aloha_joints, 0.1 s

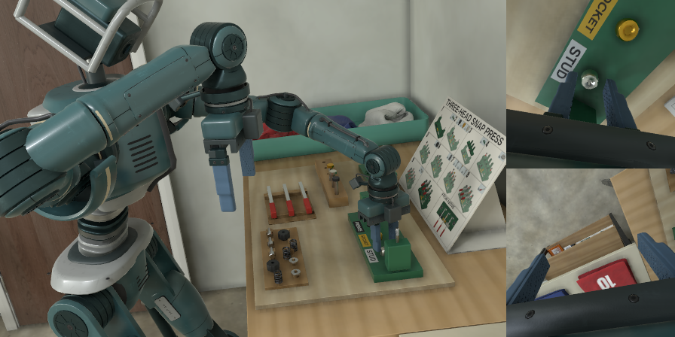R joints 129 57 -100 108 -63 105 -127, 384 -260 410, 0 0 -100, 0 100 0, 110. L joints 75 18 -92 54 82 -76 -17, 586 145 61, 0 0 -100, 81 58 0, 34. Torso joints 424. Base. Camera 610 -943 735, -26 88 -39, 97 23 -12
[1.313, 0.312, -1.606, 0.939, 1.438, -1.332, -0.305, 0.31, 2.250, 0.998, -1.749, 1.891, -1.093, 1.829, -2.219, 1.00, 0.424, 0.000, 0.000, 0.000]

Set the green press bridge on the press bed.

[1.362, 0.410, -1.581, 1.062, 1.447, -1.393, -0.220, 0.34, 2.250, 0.998, -1.749, 1.891, -1.093, 1.829, -2.218, 1.00, 0.424, 0.000, 0.000, 0.000]
